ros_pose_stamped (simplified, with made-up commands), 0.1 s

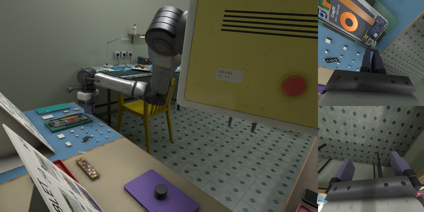R 448 -35 908, 0 0 -100, 0 -100 0, 94. L 185 659 909, 0 0 -100, 100 4 0, 8. Base. Camera -499 28 1310, 87 34 -37, 40 -91 9
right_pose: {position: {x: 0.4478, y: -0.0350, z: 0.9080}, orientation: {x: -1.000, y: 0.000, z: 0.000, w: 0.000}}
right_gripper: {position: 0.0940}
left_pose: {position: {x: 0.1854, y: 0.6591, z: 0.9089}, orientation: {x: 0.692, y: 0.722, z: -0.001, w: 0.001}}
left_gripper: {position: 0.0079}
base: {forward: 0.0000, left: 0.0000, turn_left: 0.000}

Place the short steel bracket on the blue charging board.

right_pose: {position: {x: 0.4475, y: -0.0350, z: 0.9080}, orientation: {x: -1.000, y: 0.000, z: 0.000, w: 0.000}}
left_pose: {position: {x: 0.1760, y: 0.6831, z: 0.9043}, orientation: {x: 0.775, y: 0.632, z: 0.001, w: -0.001}}
left_gripper: {position: 0.0055}
base: {forward: 0.0000, left: 0.0001, turn_left: 0.000}
